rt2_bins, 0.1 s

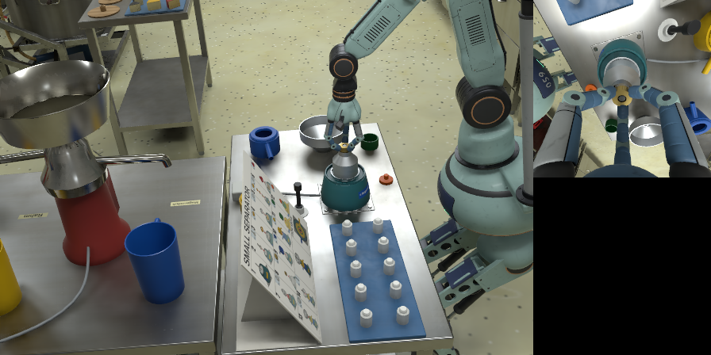R 316 -34 183, 0 0 -100, 72 -70 0, 20, tips 0 -18 145, 16 9 145, -15 10 145. Base. Camera 488 1333 1063, 3 -82 -58, -100 2 -9

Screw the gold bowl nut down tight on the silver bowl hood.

0 128 128 128 128 128 110 220 128 128 128 128 128 128 127 127 128 128 128 128
